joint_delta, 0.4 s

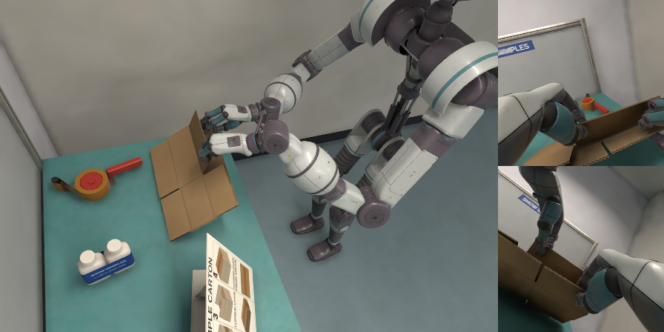R joints 16 33 -35 117 -51 -47 75, 680 -166 148, 83 -7 -55, 55 0 83, 0, tips 22 47 153, 30 66 154, 5 67 154. L joints 33 12 -28 110 10 -66 36, 724 -23 186, 34 -35 -87, -93 4 -37, 0, tips 22 -50 153, 31 -67 154, 6 -68 155. Torso joints 564. Base. Camera 974 701 1137, -30 -53 -79, -93 36 11

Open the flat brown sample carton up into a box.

R503500500501505499496500t504531486i499481491m501490494 Lt504469486i498519491m500511495 B500500500
